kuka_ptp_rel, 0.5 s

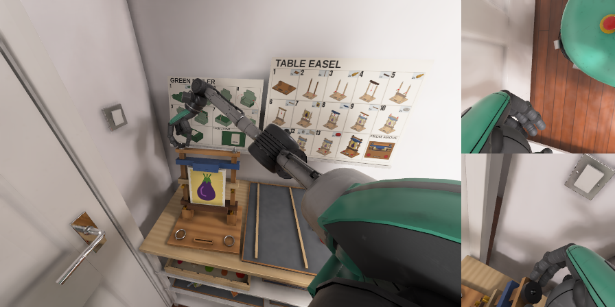R joints 80 26 -43 46 77 -88 -28, 630 -214 1160, -19 8 -98, 72 69 -8, 31, tips 15 23 124, 24 70 125, 6 70 125, -10 40 66, -22 39 59. L joints -12 9 5 32 -2 -25 -4, 4 360 482, -68 16 -72, -73 -9 67, 25, tips 15 -27 124, 21 -67 126, 4 -66 125, -12 -68 122, -27 -70 109. Torso joints 371. Base. Head -36 31. Camera 83 -53 1451, 68 -50 -53, -59 -81 1

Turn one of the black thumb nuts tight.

R: PTP_REL {A1 4.31, A2 -4.49, A3 0.63, A4 -12.56, A5 2.18, A6 -3.16, A7 -15.10}
R: GRIP(31.2)
L: PTP_REL {A1 -0.07, A2 -0.03, A3 0.01, A4 0.16, A5 -0.09, A6 -0.09, A7 0.08}
L: GRIP(25.2)
